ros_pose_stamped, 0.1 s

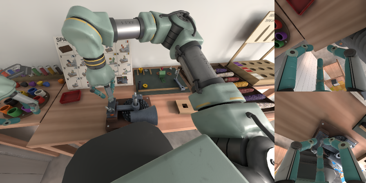R 385 -7 127, 0 0 -100, -28 -96 0, 22, tips 0 -19 147, 16 10 147, -16 9 147. L 395 268 148, 1 0 -100, -27 -96 -1, 45, tips 0 30 146, 27 -15 147, -26 -16 146. Base. Head -22 47. Camera 99 -28 430, 63 -26 -73, -37 -93 0
right_pose: {position: {x: 0.3846, y: -0.0072, z: 0.1271}, orientation: {x: -0.990, y: 0.139, z: -0.002, w: 0.001}}
right_gripper: {position: 0.0215}
right_thumb: {thumb_x: 0.0000, thumb_y: -0.0187, thumb_z: 0.1470}
right_index: {index_x: 0.0163, index_y: 0.0100, index_z: 0.1466}
right_middle: {middle_x: -0.0161, middle_y: 0.0092, middle_z: 0.1467}
left_pose: {position: {x: 0.3947, y: 0.2677, z: 0.1480}, orientation: {x: -0.991, y: 0.136, z: -0.003, w: 0.002}}
left_gripper: {position: 0.0449}
left_thumb: {thumb_x: 0.0000, thumb_y: 0.0304, thumb_z: 0.1464}
left_index: {index_x: 0.0267, index_y: -0.0152, index_z: 0.1469}
left_middle: {middle_x: -0.0259, middle_y: -0.0156, middle_z: 0.1461}
base: {forward: 0.0000, left: 0.0000, turn_left: 0.000}
head: {pan: -0.384, tilt: 0.821}

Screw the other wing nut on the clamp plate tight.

right_pose: {position: {x: 0.3794, y: -0.0074, z: 0.1259}, orientation: {x: -0.986, y: -0.168, z: -0.001, w: 0.001}}
right_gripper: {position: 0.0217}
right_thumb: {thumb_x: 0.0000, thumb_y: -0.0188, thumb_z: 0.1468}
right_index: {index_x: 0.0163, index_y: 0.0099, index_z: 0.1465}
right_middle: {middle_x: -0.0161, middle_y: 0.0093, middle_z: 0.1466}
left_pose: {position: {x: 0.3948, y: 0.2676, z: 0.1481}, orientation: {x: -0.991, y: 0.136, z: -0.003, w: 0.003}}
left_gripper: {position: 0.0450}
left_thumb: {thumb_x: 0.0000, thumb_y: 0.0307, thumb_z: 0.1464}
left_index: {index_x: 0.0268, index_y: -0.0154, index_z: 0.1469}
left_middle: {middle_x: -0.0261, middle_y: -0.0161, middle_z: 0.1462}
base: {forward: 0.0001, left: -0.0001, turn_left: 0.000}
